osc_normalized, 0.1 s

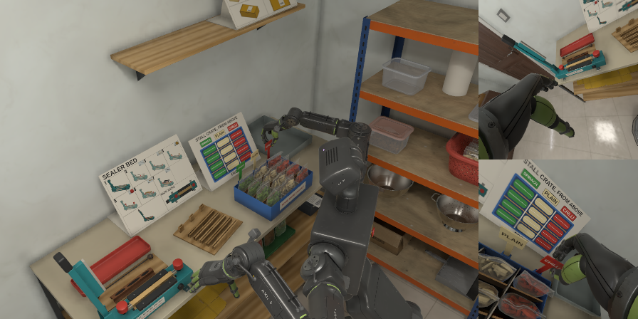R 468 -601 187, 11 -3 -99, 94 -32 11, 22, tips 15 28 124, 23 65 125, 6 65 125, -10 39 63, -21 39 58. L 307 358 345, 0 0 -100, -100 0 0, 96, tips 15 12 123, 21 -106 124, 4 -106 125, -13 -107 122, -28 -104 102. Base. Camera -59 1019 1361, 31 -74 -60, -93 -37 -4

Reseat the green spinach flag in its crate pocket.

[-0.001, 0.001, 0.003, 0.000, 0.000, 0.000, 0.54, 0.000, 0.000, 0.000, 0.000, 0.000, 0.000, 0.000, 0.000, 0.000, 0.000, 0.000, 0.000, 0.000, 0.000, 0.000, 0.000, 0.000, 0.000, 0.000, 0.000, 0.000, -1.00, 0.000, 0.000, 0.000, 0.000, 0.000, 0.000, 0.000, 0.000, 0.000, 0.000, 0.000, 0.000, 0.000, 0.000, 0.000, 0.000, 0.000, 0.000]
